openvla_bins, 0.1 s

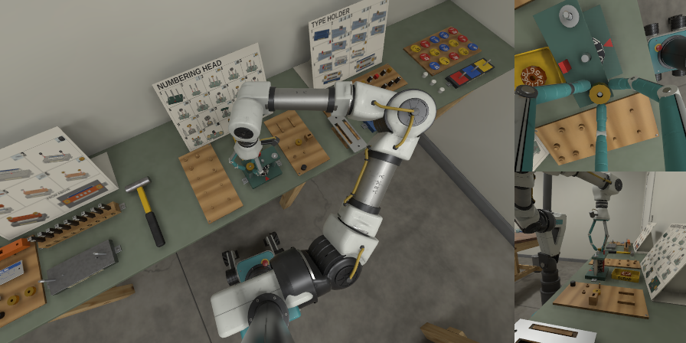R -26 -18 804, 1 36 93, -38 86 -33, 32, tips 0 -22 199, 20 8 199, -19 13 199. Camera 869, 0 -36 -93

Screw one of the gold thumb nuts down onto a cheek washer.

128 128 128 128 128 128 58 128 128 128 128 129 128 128 128 128
